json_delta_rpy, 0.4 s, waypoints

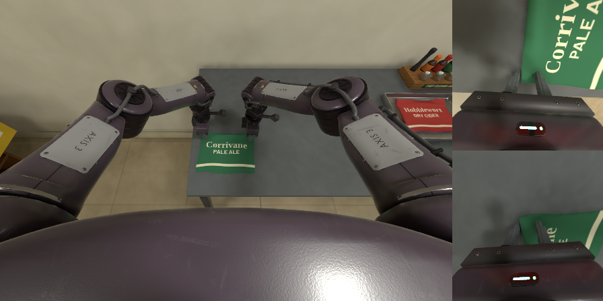R 577 -109 15, -1 0 -100, -100 3 1, 34. L 585 98 14, -1 0 -100, -100 3 1, 33. Base. Head 0 62. Camera 120 0 728, 47 0 -88, 0 -100 0

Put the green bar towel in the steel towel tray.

{"right": {"position": {"x": -5.3, "y": 0.5, "z": -1.3}, "rotation": {"roll": 0.0, "pitch": -0.1, "yaw": 0.0}, "grip": 0.20}, "left": {"position": {"x": -4.2, "y": 0.0, "z": -2.2}, "grip": 0.19}, "base": {"forward": 0.1, "left": -0.1, "turn_left": 0.0}, "head": {"pan": 0.2, "tilt": 0.0}}
